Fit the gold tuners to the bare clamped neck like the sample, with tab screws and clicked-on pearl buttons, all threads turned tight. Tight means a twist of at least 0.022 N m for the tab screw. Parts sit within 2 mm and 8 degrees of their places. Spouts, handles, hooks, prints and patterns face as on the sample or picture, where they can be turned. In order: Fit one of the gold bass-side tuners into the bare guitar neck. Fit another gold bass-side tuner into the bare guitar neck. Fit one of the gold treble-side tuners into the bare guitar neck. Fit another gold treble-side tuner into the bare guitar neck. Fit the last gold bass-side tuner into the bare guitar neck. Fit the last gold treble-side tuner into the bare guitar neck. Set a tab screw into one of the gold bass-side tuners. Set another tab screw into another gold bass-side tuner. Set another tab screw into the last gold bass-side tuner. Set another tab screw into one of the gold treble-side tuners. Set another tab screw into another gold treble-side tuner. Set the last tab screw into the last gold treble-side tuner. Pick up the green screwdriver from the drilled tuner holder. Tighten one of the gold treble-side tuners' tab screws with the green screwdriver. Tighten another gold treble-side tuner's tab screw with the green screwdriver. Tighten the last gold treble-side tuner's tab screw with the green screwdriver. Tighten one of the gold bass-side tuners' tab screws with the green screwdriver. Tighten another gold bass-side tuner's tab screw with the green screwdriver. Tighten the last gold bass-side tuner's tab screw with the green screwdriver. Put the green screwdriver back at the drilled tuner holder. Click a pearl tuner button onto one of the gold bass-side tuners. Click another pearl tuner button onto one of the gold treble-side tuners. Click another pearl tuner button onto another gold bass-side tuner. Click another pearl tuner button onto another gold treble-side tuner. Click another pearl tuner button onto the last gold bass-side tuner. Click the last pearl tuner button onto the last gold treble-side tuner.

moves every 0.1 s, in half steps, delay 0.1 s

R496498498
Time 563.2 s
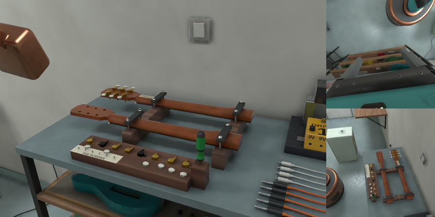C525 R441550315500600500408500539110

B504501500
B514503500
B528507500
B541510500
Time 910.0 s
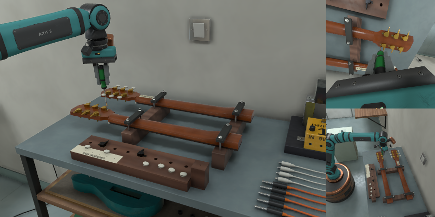C525 R443589503501600500402501481020

R496498498500370500500
R496498498500370500500
R496496498500372500500
R496496498499372501500
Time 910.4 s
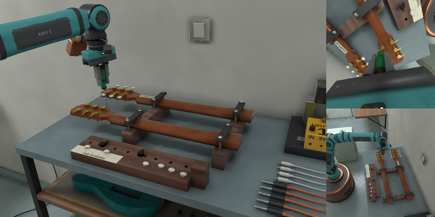C525 R443589503501600501448501415020

R496496498499372501500
R497496500500374500500
R499498499500386500500
R499498499499404499500
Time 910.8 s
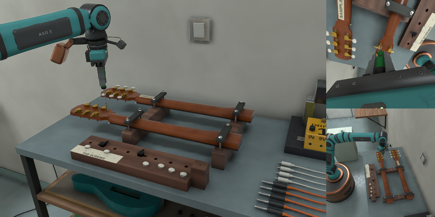C525 R443589503499600501525501403020

R499498499499440499500
R497496500499472499500
R496496498
hold
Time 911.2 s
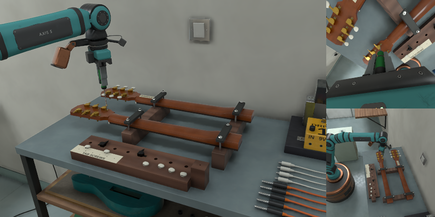C525 R443589503500600500550500413020

hold
R499498499
R500500497
R502504496
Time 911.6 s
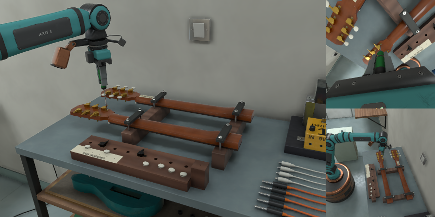C525 R443589503500600500550500413020

R500506497
R499504499
hold
hold
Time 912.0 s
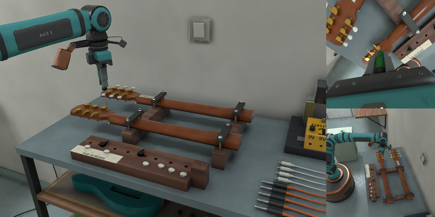C525 R444590502500600500550500413020

R497500500500532500500
R496500498500566500500
R496500498500598500500
R497500500500616500500
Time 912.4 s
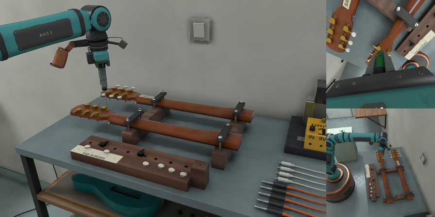C525 R443590503500600500518500402020

R497500500501626501500
R497500500500630500500
R497500500501630499500
R497502500501630499500
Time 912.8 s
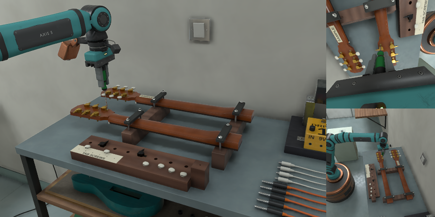C525 R444590503500600500441500419020

R499502499501630499500
R499502499501632499500
R499500499500632500500
R499500499499630499500
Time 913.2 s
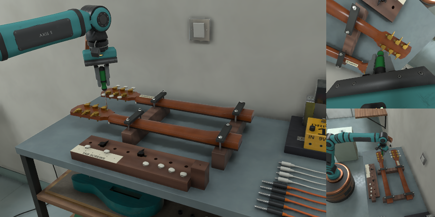C525 R444590503500600500400500490020

R499500499499630499500
R497500497500630497500
R497500497500630497500
R496500498499630499500
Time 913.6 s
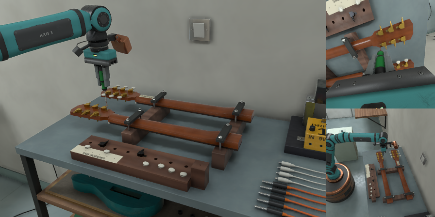C525 R444590503500600500425500567020

R497500500497630500500
R499500499497630500500
R497500497500630500500
R497500497499632499500
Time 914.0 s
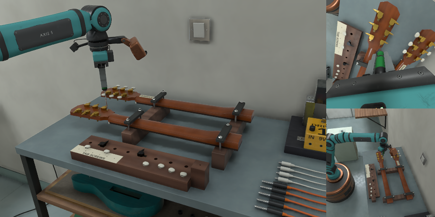C525 R444590503500600500499500600020

R496500498499632499500
R496500498499630501500
R496500498499630501500
R496500498499630501500
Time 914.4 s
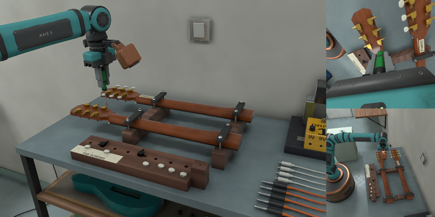C525 R444590502500600500574500568020

R496500498499630501500
R496500498499626501500
R496500498499614501500
R497500500499596501500
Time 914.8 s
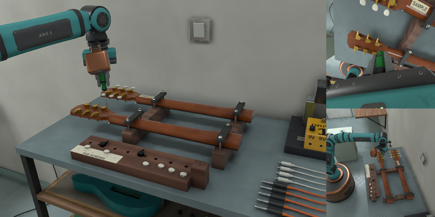C525 R444590502500600500600500494020

R497494500500562503500
R497488500501524501500
R496488498501476501500
R496490498500436500500
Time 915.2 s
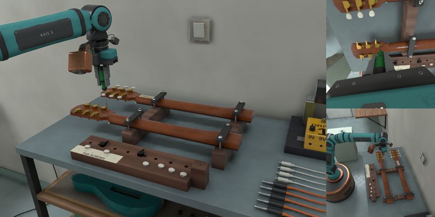C525 R443589503499600500596501473020

R499496499500404500500
R499498499500384497500
R499496499501374499500
R496496498501372499500
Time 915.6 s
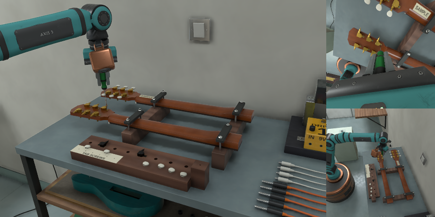C525 R444589502499600500591501541020

R497496500500372500500
R497498500500372497500
R497496500501370499500
R496496498501370499500
